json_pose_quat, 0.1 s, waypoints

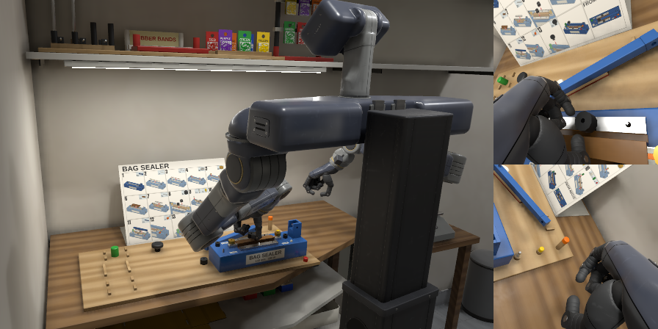R 486 -315 179, 0 0 -100, 85 53 1, 10, tips 17 30 107, 18 65 108, 7 44 74, -10 40 66, -22 39 60. L 471 -12 80, 0 0 -100, -91 -42 0, 15, tips 15 -26 106, 17 -68 108, 7 -43 74, -10 -40 66, -21 -39 60. Base. Camera -608 643 657, 83 -49 -25, -50 -86 3
{"right": {"position": [0.486, -0.315, 0.179], "rotation": [0.002, 0.484, 0.875, 0.002], "gripper": 0.010, "thumb": [0.017, 0.030, 0.107], "index": [0.018, 0.065, 0.108], "middle": [0.007, 0.044, 0.074], "ring": [-0.010, 0.040, 0.066], "little": [-0.022, 0.039, 0.060]}, "left": {"position": [0.471, -0.012, 0.080], "rotation": [0.002, 0.843, -0.538, 0.000], "gripper": 0.015, "thumb": [0.015, -0.026, 0.106], "index": [0.017, -0.068, 0.108], "middle": [0.007, -0.043, 0.074], "ring": [-0.010, -0.040, 0.066], "little": [-0.021, -0.039, 0.060]}, "base": [0.000, 0.000, 0.000]}

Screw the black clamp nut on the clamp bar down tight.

{"right": {"position": [0.485, -0.317, 0.179], "rotation": [0.001, 0.478, 0.878, 0.002], "thumb": [0.017, 0.028, 0.107], "index": [0.017, 0.064, 0.108], "middle": [0.006, 0.044, 0.073], "ring": [-0.010, 0.040, 0.065], "little": [-0.021, 0.039, 0.060]}, "left": {"position": [0.474, -0.026, 0.081], "rotation": [0.002, 0.842, -0.540, 0.000], "gripper": 0.014, "thumb": [0.016, -0.026, 0.106], "middle": [0.007, -0.044, 0.074]}}
